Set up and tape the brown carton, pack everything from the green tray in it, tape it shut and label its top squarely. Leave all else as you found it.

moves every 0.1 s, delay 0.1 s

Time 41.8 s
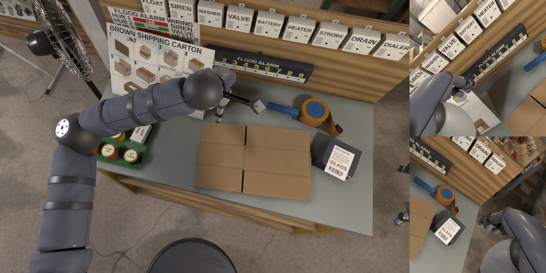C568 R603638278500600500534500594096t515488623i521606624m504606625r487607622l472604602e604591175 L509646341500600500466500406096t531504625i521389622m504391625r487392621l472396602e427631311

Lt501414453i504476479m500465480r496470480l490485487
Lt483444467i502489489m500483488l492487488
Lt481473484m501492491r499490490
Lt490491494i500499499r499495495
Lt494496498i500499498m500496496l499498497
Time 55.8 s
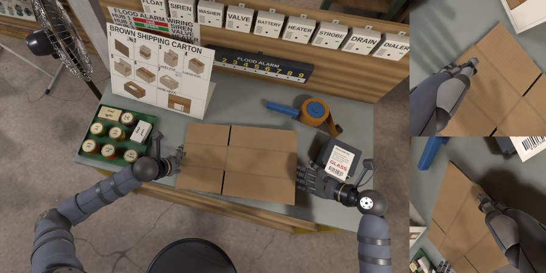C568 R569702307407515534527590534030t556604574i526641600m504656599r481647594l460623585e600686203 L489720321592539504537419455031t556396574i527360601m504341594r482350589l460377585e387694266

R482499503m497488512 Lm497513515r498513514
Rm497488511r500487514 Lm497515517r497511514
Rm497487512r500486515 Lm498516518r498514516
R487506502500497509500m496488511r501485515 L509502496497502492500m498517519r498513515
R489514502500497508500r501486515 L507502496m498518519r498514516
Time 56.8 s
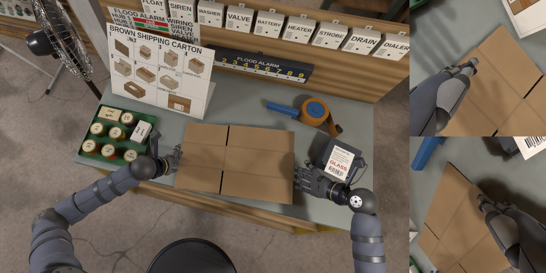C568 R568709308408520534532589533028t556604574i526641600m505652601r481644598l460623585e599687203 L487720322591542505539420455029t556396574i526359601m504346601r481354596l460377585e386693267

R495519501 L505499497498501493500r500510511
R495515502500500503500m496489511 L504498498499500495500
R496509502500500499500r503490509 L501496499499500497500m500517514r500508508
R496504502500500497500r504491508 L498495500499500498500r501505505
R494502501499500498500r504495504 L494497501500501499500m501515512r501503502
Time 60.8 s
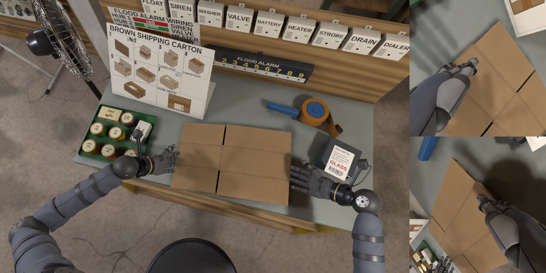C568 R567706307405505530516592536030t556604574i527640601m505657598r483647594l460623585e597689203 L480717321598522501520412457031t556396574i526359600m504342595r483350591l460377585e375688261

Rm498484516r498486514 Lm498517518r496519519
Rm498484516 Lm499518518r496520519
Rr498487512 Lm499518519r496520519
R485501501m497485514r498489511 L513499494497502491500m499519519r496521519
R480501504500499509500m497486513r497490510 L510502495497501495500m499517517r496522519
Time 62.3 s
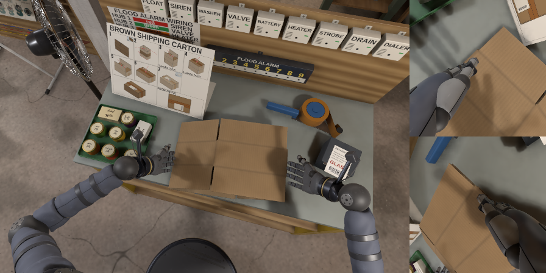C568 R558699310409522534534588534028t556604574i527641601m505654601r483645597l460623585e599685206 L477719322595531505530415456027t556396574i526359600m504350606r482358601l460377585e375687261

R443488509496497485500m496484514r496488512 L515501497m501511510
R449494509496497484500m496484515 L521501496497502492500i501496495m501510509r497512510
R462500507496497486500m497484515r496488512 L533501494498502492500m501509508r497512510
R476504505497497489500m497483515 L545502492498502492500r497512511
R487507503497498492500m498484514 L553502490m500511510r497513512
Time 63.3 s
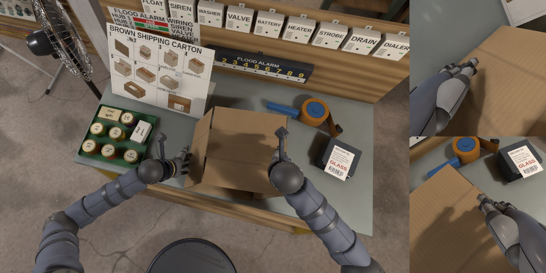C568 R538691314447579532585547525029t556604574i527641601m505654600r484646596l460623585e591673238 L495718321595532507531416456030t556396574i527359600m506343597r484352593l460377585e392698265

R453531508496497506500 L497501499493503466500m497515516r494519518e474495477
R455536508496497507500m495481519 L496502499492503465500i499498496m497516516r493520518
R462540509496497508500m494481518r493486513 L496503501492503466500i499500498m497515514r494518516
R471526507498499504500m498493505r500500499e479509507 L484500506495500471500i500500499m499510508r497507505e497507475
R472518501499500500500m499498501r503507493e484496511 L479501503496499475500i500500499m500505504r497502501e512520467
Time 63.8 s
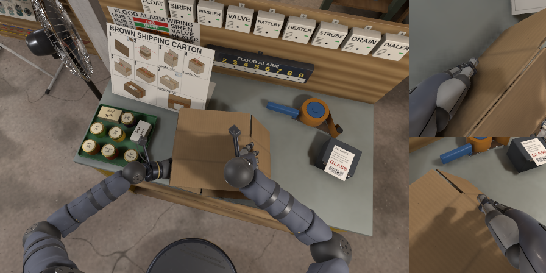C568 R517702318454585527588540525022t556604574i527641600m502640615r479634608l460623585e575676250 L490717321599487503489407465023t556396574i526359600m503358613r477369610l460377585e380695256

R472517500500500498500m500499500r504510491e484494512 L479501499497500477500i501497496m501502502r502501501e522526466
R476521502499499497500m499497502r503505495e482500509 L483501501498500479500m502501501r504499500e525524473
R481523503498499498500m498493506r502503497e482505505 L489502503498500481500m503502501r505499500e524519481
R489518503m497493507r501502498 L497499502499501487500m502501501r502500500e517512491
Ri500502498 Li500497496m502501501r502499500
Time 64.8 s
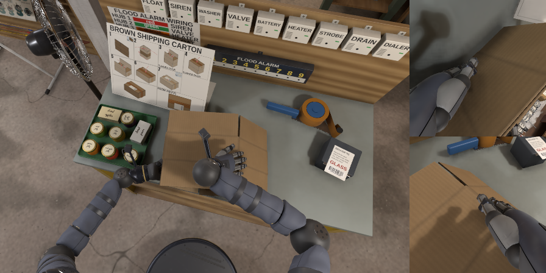C568 R505710319465590527593530523030t556604574i527644597m505655601r483648594l460625583e564674257 L478719322586450507454417470026t556396574i526360601m505350606r481359602l460377585e389705241

R527482497501499512500i499502495m496491509r500498502l500498501 L524491498504501521500m500499499r502500500
R529480496501499511500i500504495m498494506l500499500 L524493496503501521500i500497496m500498498r501498498
R528481495501500509500m500498501r499499501l500500499e530495483 L521495495503501520500r499497498
R527486495501500507500m501501498 L517497496503500518500i501497496m499498498r498497497
R526489496501500505500m501503497l500501500 L515500497503500517500t499499500i501497495
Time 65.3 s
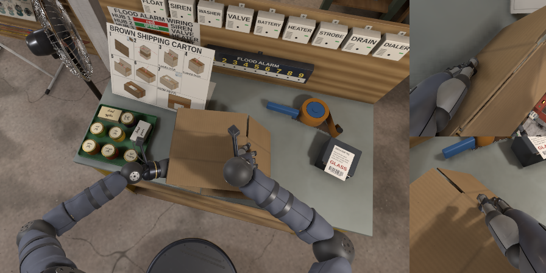C568 R517701317450582527586544525025t556604574i526644596m502644612r483645598l460622585e579674249 L491716321599484503486407465028t556396574i526358600m505348603r484356599l460377585e378691260

R526490496501500505500m502506494 L515502498503500516500t500499500i500500499
R532492496501500505500m502507493 L516503498503500518500m499501500
R545495494500500506500m501506494 L521506497503500522500t501500500m500501500
R547499493504499508500 L521504497507499522500t499500500i501496495m499499498e531510518
R530507495514496510500 L513497497514498513500i501496495e516508505
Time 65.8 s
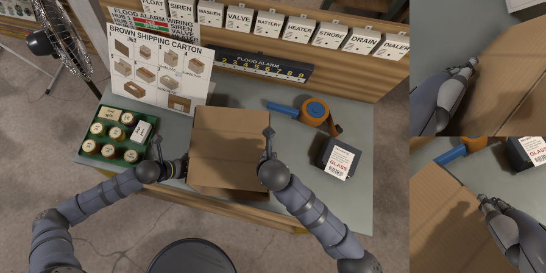C568 R534696315442576529581552526029t556604574i526644596m504652603r482644598l460623585e592673237 L499719319598518504518411459026t556396574i526361602m505349604r483357601l460377585e388695267

R512514498521494511500 L505490497521498503500t497499500m500498498e503509490
R503516499524494511500l500501499 L500488496523498500500t498499500i500497496r500500499e498510483
R502518499525494511500l500500499 L499488497523499499500t498499500
R504521500525494511500e505514454 L501491499523499500500t501501500r500500499
R506524501524494511500l500499500 L503493502524498500500r499496495
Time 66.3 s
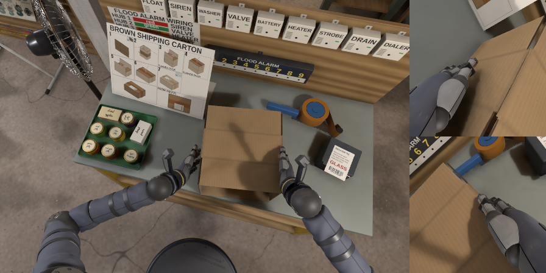C568 R543702314425550544567552553030t557603574i526644596m504653602r482644598l460623585e602681210 L503715318595526516530433432027t554395574i526359601m504346601r483359603l460377585e392699264

R506528501524493512500t499500501 L503494504524498499500
R505523501520495510500t499500500 L501496503520498499500
R503513500511498505500t499501500 L499498501510499500500t501500500e506509483
R499504500503500502500
Lr500497496
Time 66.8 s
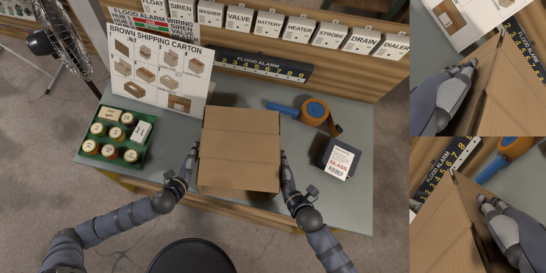C568 R545711314415519549552538576030t556603574i526644596m504653602r482645597l460622585e602685198 L504711320595518526531462413028t555396574i526359600m504346601r482358602l460377585e394706252

hold
hold
Rt501500500
R499500499
Rt501499500
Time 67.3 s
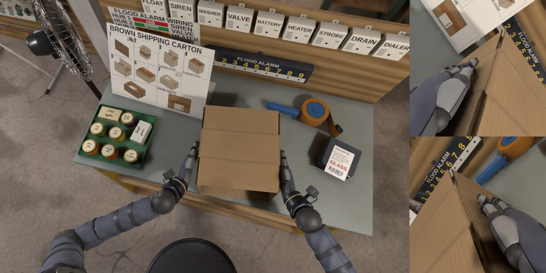C568 R545711314415518550553538576030t557604574i526644596m504653602r482645597l460622585e601685198 L504711320595518526531462413028t556396574i526359600m504346601r483358602l460377585e395706252

Rt499500500
hold
hold
R499500500500499500500t497501500 L502500498500499500500
R496499499500497500500t500500501r501500500 L504500496
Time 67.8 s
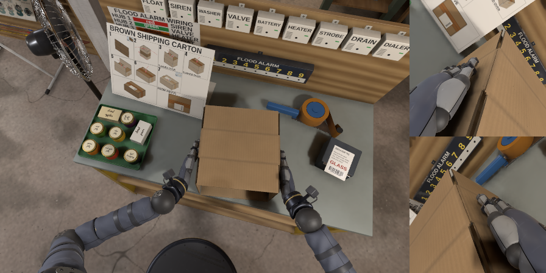C568 R545711314415518550553538576030t556604574i526644596m504653602r482645597l460622585e601685197 L504711320595518527532462413028t556396574i526359600m504346601r483358602l460377585e395706252

R490497496501493502500 L509498492500503498500
R485496494501491504500t501500500m501499501 L513496489500507496500
R486497495500493504500l500501500 L512496491500507496500i500500499r500499498
R486497497t501499501r500497504l500499502 Li500504504r500501501
R486494498i501496505l500499502 L510493495i501504504r500504504
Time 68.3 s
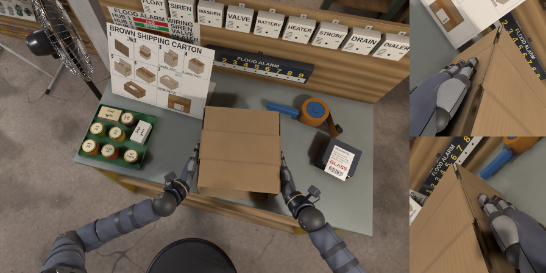C568 R544711313412517543546539579033t555605573i527647592m504658596r483649592l460625582e606678200 L506711317596517524529461412032t556396574i526354594m504343598r482353595l460377585e396707251

R486487499499496503500i501495506 L510486496498505497500t500500501i501505504m500503504r500504504e499494515
R488472503490497504500m501494507r500495506l500498503 L511472502489505497500m500504505r500502501e500485537
R490459508481497505500t501498502i500494507m501493508r500494507l500498503 L513460508479505499500i501504503r500505504
R494457509476497506500i500494507r500494508e513462530 L517457510475507500500t501501501i501502501m500505507r499503501
R498460508475498507500i500494508m500491510r500494508l500497503 L521460510474509500500i501503503m500506507r499506504
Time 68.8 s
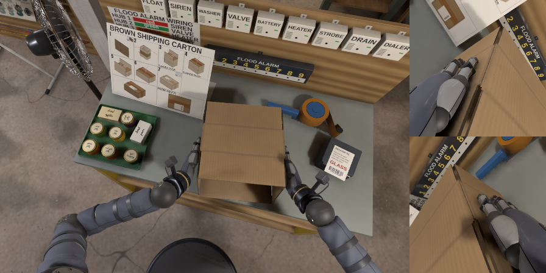C568 R545698315412523542548555568032t555604574i527646593m505657597r483648593l460625583e608672203 L507698320595523521530444422032t555396574i527354593m505343598r483353595l460377584e397702263

R501465508475499508500t500499501i500493508m500491510r500493509l500497504 L524464510474509500500t501501501r499504502l500501502
R503469508475500508500t502499501i500493508m500491511r500492509l500497503 L526468511474509500500i500504505r499503501
R503475509475500509500i500492508m500493508r499491509 L526474512474510500500t500501502i500505505m500508510r499503503
R502480510475501510500t502499501m500492509r499491509l500497502 L526479513474510500500i500505506m499509510l500504504
R500487512476502511500t500500501m500491509r499493507 L525485515474509500500i500505507m499510511r500504506
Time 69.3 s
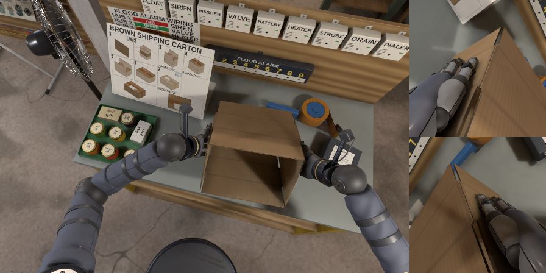C568 R553683319413535536546584530031t557603575i527644596m505655600r483645597l460621587e611657217 L516684327594535498531416454033t555396574i527354592m505342596r482352591l460374582e414689289

R499493513476502512500i499493507m500492509l500499500 L524491516474508500500t502501501i500506507m500510512r500505507
R496499515476502513500m500492509l500499499 L521497516473508500500i500506508m500510512
R493504516476503513500t499500500i499493508l500500499 L519503516473507501500t502501500m500511513r500505507
R492511517477503513500i499492508m500491509l500500498 L518509515474505501500t502501500m500513514r500506507
R492516517478503514500t499500500m500492509l500501497 L518514513475504501500t501501500r500506508e533475510
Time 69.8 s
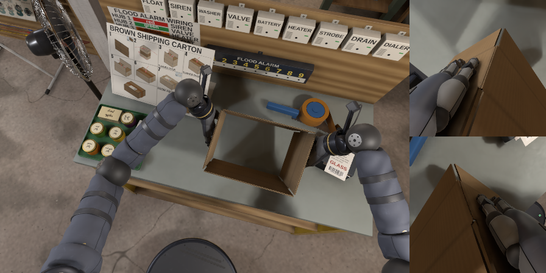C568 R559683325412539526536592483031t556603575i527644596m504654601r482645598l460621588e603651235 L521683337587539471539408494033t556397575i527354593m504343597r482352592l460375582e432676301

R491518515481502513500i499493508m500491509l500502496 L517517510477502500500i500507508m500514515l500504504e528474508
R490518514484502512500i499492508l500503495 L516517507480500500500t499500500i500507508m499515515r500506508l500504505e529475505
R489517512487502511500t499501500m500492509r499494506l500503494 L515516504483499499500i500507509m499516516l501504505e530478502
R488513507493502510500t501500500m500490510l499504493 L513512501490498496500t499499500i500507509r500507508l501504505
R487508505t499501500i500492509l499504493 L512507497i500508510m500516516r501507509
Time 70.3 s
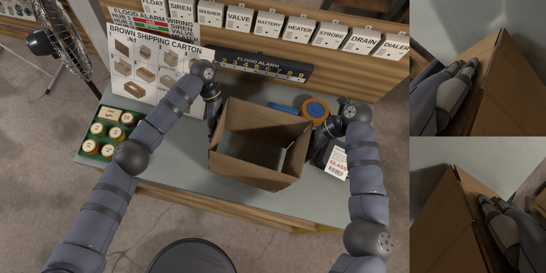C568 R560693330408536515525583451031t556604574i527644595m504655600r482646596l460623585e586649254 L524693343581536454550417524032t556397575i527355595m504344599r482353595l460377585e449659305

R487505504m500491510l499504492 L512504495i501507508m500517516r501508509
R488504503503501505500t500499500i500491510m501489512r500492508l500502498 L511503495499498495500i500508508
R492505501501500502500t501500500m501488512r500492509l500499500 L506505496499499498500t500500499m500516515r501509509
R496506499500500500500t500499500i500490510m501489511l500499501 L501506497500500500500r500506506l500500501
R500504498500500500500t499500500i499491509m501489510r500493508l500497503 L498504499500500499500i500505504l500498498
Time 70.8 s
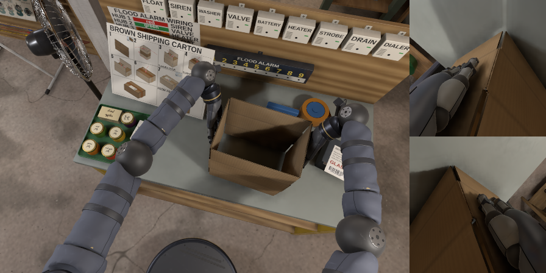C568 R561697329409539513528582450029t556604574i527643598m504652603r482643599l460625583e582650257 L523697343580539453553418523026t555396574i527361602m504350606r482359601l461380589e451658305

R505501496501500501500t499500500r499496504 L494500501501500498500m500511509r500502501l499497497
R513497493504501501500r500496504 L485496503503499497500i500500499m500510508r500499499e475507503
R518495490506501501500i499498502m500495504r500503496 L480494504504499497500i500496495m500506505r500495495e466506503
R513496492i500504496m500504497r500506493 L485496502502499498500i500493492m500493494r500494494l500498498
Ri501507493m499508493r500507493 Li500492492m500487488l500498498
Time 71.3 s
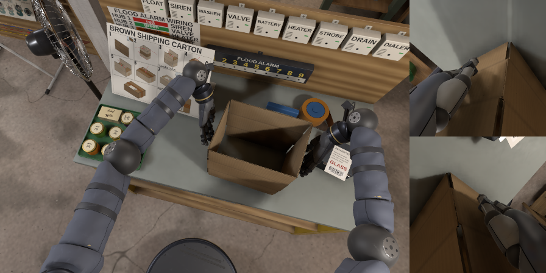C568 R567696326409539514529584454020t555604574i526635605m505642612r482639603l460623585e588651252 L516696344580540455552416518018t556396574i527365607m505362616r482358601l460377586e443660306

R500500500500500500500i501507493m500509492r500504496 L499500501500500499500m500487488
Rm500506494 L500501501i500495495m500492492
Ri500502498 Li500497496
Ri500501499 Li500497496l500501500
Rm500501499 Li500498497
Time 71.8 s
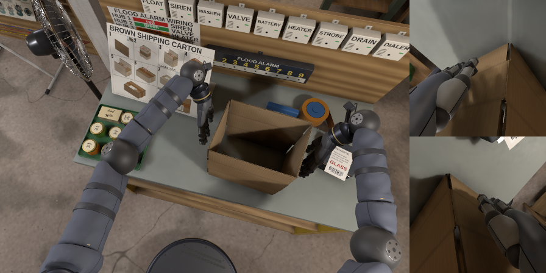C568 R567696326409539515529584454029t555604574i527643597m505653603r482645598l460623585e590651251 L515696344580539455551416518029t556396574i527357598m504347602r482356598l460376584e441661306

L500499499i500500499l500501501
R501500500
hold
hold
R502499501501500498500 L499500499501501500500
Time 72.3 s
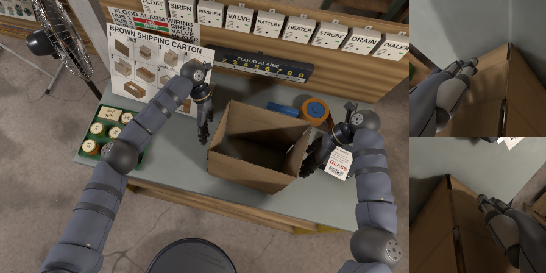C568 R568696326409539514529584454030t555604574i527644597m505654602r482645598l460623585e590651251 L515696344580539455551416518029t556396574i527357597m504347602r482356598l460377585e441661306

R514498506504498488500 L496500500506508500500
R527497509507495477500e503481502 L492501501512517500500
R531498504508489473500e507479498 L490500501515522500500
R531499496508482474500 L490500501516523500500
R529500490509475478500 L490500500516524500500
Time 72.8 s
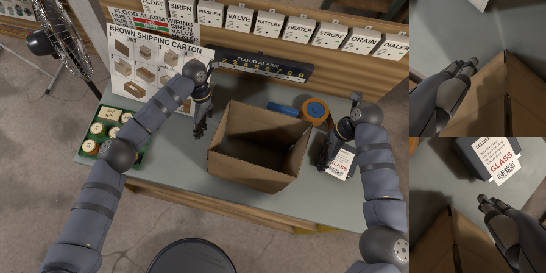C568 R579696327425565509560573468030t555604574i527644597m505654602r482645598l460623585e591644251 L511697344567548444552415489029t556396574i527357597m504347602r482356598l460377585e440659307

R527501486510471481500 L489500500515526500500
R523501484511467484500 L488499500514528500500
R520502484511464487500 L487498501514529500500
R516502485512463490500e523497469 L485498500514530500500
R513503486514462492500 L484498500513531501500
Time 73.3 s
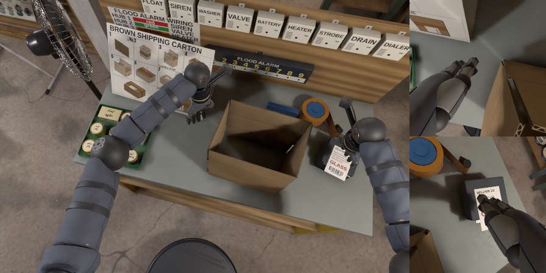C568 R594698319451586487582551527030t555604574i527644597m505654602r482645598l460623585e602642239 L504697344534566433533425443029t556396574i527357597m504347602r482355598l460377585e436657308

R509502488515461493500 L483497500512531501500e485493502
R507503488516461494500 L483496499511532501500e483492502
R505502489517462496500 L482496498510533500500
R502502490517463497500 L480496497510533500500
R500501491517465497500 L479495496509534500500
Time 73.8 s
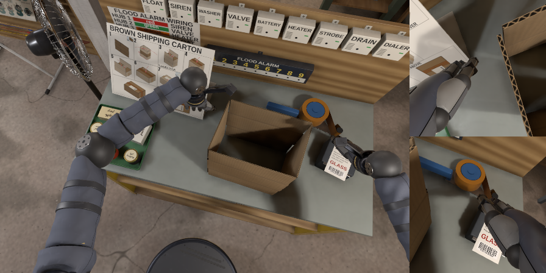C568 R599700313473595486542524588030t555604574i527644597m505654602r482645598l460623585e613643219 L492696344493580441490440420029t556396574i527357597m504347602r482355598l460377585e427654309

R499500491517468498500 L478495496508534499500
R499500491516471499500 L477494495507533498500
R498500491515473499500 L478493493506532497500
R497499492514476499500 L479493491505532495500
R497499492513478499500e501505487 L480492490504532493500e468497492
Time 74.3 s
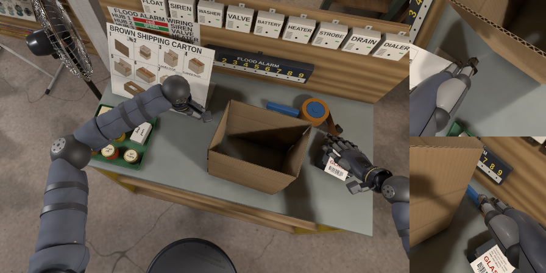C568 R598700308481598503486494599030t555604574i527644597m505654602r482645598l460623585e616648205 L480693342466588467440453435029t556396574i527357597m504347602r482355598l460377585e412653307

R498499491513479500500e501505488 L481491489503530491500
R498499491513480500500 L484491489503528490500
R498499490513481499500 L487491488503526488500
R498499490513481499500 L490489489503524487500
R497500490512482499500 L491489489503522487500
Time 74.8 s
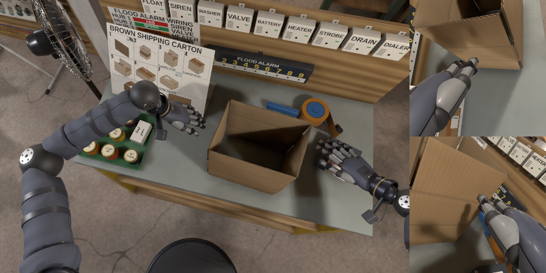C568 R597699304478596520451472582030t555604574i527644597m505654602r482645598l460623585e616652199 L471688337473596492407472475029t556396574i527357597m504347602r482355598l460377585e395653301

R497500491511484500500 L493490490502520487500
R499499495507490500500 L496493495501512492500
L499498499500504497500
R500501500500499500500
hold
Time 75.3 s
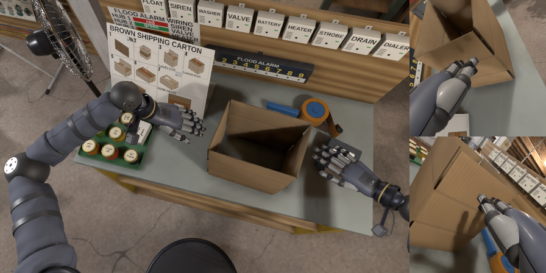C568 R596698301474593528436462567030t555604574i527644597m505654602r482645598l460623585e616655197 L469685334487599500401487497029t556396574i527357597m504347602r482355598l460377585e387654296

R500500500
hold
hold
hold
L499500501
hold
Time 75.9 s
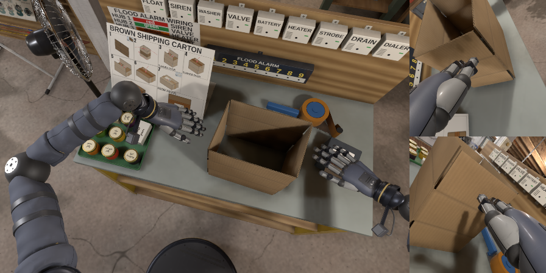C568 R596698301474593527436462567030t555604574i527644597m505654602r482645598l460623585e616655197 L469685334487599499401487497029t556396574i527357597m504347602r482355598l460377585e387654296

hold
hold
R494502498500502500500 L509504500500502500500
R487504498 L519506501500504500500
R482500503500498500500 L524501500500506500500
R481495511500494500500 L526496500500508501500
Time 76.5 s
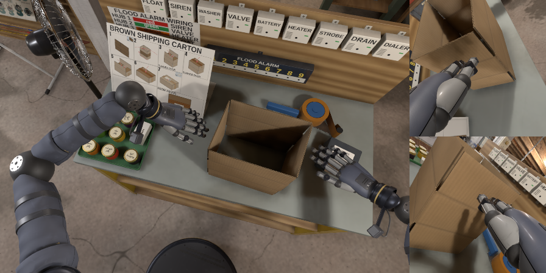C568 R593699301474593528437462568030t555604574i527644597m505654602r482645598l460623585e616655196 L473686334487599500401487500029t556396574i527357597m504347602r482355598l460377585e390655298

R481497515500490500500 L526497501501510501500
R482503516500489500500 L524501501501511501500
R482509515500489500500m503501498 L523507501500511502500m500497497
R483513513500489499500i500501499e492506527 L522511500500510503500
R486516511500490499500i500500499m504502498 L519514500501509504500m502495495
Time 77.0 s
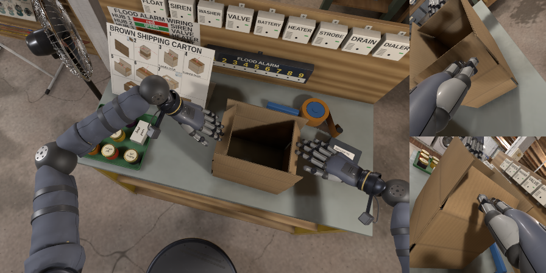C568 R584700308470592524428462557029t555604574i527644597m501652603r482645598l460623585e613659207 L486686335485599503403485517028t556396574i527357597m503350606r482355598l460377585e404656304

R489518510499492499500i500499501m505501499 L516515500501508505500
R492517507499493499500i500499501 L512515500501506505500
R493515506499494499500i500499501m504499501 L507515500501503505500m503496495
R482511511500494499500m504498502 L504511500501502504500m503497496
R467507517500494499500 Lm501498497
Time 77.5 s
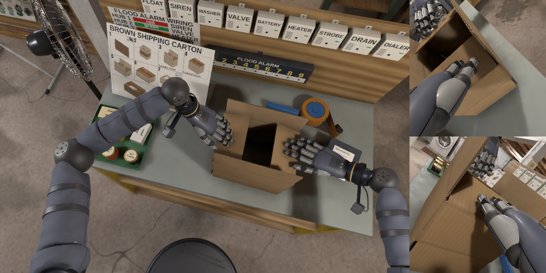C568 R579707312466592520421460547031t555604574i527644596m504655599r482645598l460623585e609663217 L493692336479598506406479528030t556396574i527357597m505346601r482355598l460377585e413657306

R458503521500494500500 Lm501499498
R455501523500494500500m500498502e484501530 L498502500m501500499
R455499523500494500500i500499501m498499502 Lm501502502
R457500520500495500500t503499500m498500501 Lm500501501
R464508516500496501500m498500500 Lm500504505
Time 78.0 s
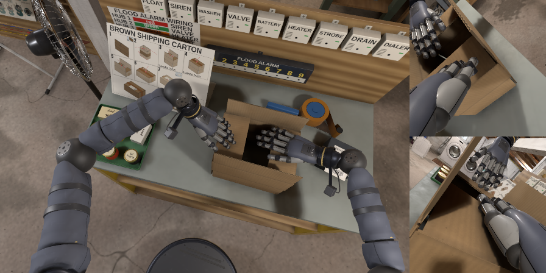C568 R557708323462591517417459537029t555604574i527643597m507653602r482645597l460623585e600666231 L493694336479597507407477529031t556396574i527357597m505343597r482355598l460377585e414657307

R474514512501498501500 L499499500
R486512506501499501500m499500500 L493486501500501499500m500504505e493491501
Rt501500501 L489471501499501495500
Rt500500501 L496464495499502486500
Rt498501501 L507467487498503478500
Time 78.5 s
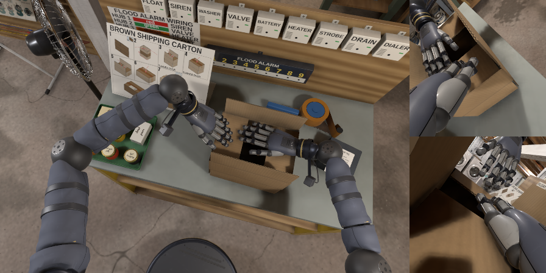C568 R545711329459590516417456533031t559603574i527644596m505654601r482645597l460623585e593669239 L491687336482598507407480530029t556396574i527357597m505347602r482355598l460377585e411655307

Rt497501500m499499502 L515478477498503473500
L519491469498501470500
Rt497501500m500499501 L515505461499498471500
Ri499499502m500496504r500499501 L510516455500495474500m500499500
Rm500495505 L504523451500494478500e461527463
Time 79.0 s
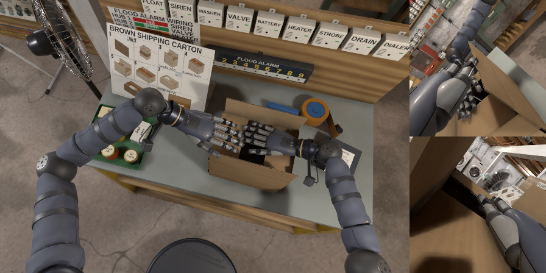C568 R545711329459590516417456533030t555604574i527644596m504654602r482645597l460623585e593669239 L500678322530595505409527532029t556396574i527357597m505347602r482355598l460377585e397665298

Rm500499500 L500524453500494483500
Ri500500499m500501498 L500515471500497490500m500500499
Rm500502496 L501505490m500499498
Rt501500500m500502496
Rm501501496r500501500 Lm500499498
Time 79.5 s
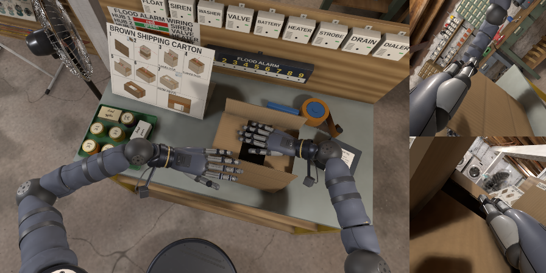C568 R545711328459590516417456533028t554604574i526643597m504652604r482644598l460623585e593670239 L501686304553584509417549525029t556396574i527357597m505347604r482355598l460377585e383674284

Rt501500500 L500500501500500500500m500498497
Rt501500500m501497500
Rt501499500m500501497r500499500 Lm500497497
Rt502499500i501500501m500504495 L501503503500499500500
Rt501500500m500500501 L503511510500496500500m500497496
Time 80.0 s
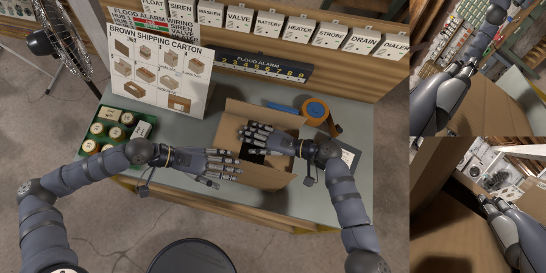C568 R545711329459590516417456533029t555604574i526644596m505653600r482646597l460623585e593670238 L501686304553584509417549526029t556396574i527357597m505348605r482355598l460377585e383675284

Ri500499501m500501501 L505517517500495500500
Ri500499501 L506514522500496500500m500500499
Rt500499500m500499503r500501498 L507510524m500501501
Rt499500500m500498503r500501498 L508509525499500501500m499501501
Rr500501497 L507512525497500501500
